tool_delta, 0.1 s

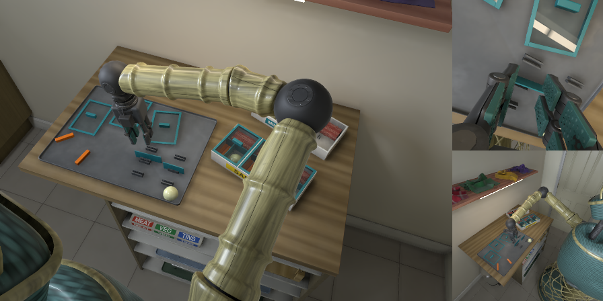R -218 850 650, 13 99 -2, 99 -13 -11, 33. Base. Camera 954, 4 82 58, 100 -5 0

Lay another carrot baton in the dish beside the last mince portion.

R486447494504499511500 B500500500
